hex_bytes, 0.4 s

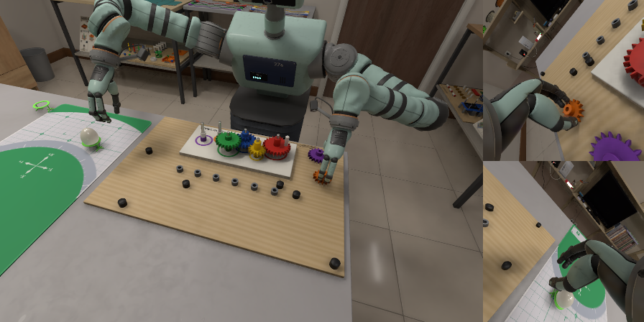R -319 356 556, 0 100 0, -29 0 -96, 28, tips 13 19 105, 20 60 105, 5 60 105. L 224 449 460, 0 100 0, 29 0 96, 29, tips 13 -18 105, 20 -60 106, 5 -60 105. Base. Camera 482, 2 67 74, 100 -3 0

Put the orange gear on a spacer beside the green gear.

800800800800800800A4C800800800800800800800800800800800800800800800CD07FD7A1801801863801800854801800800800
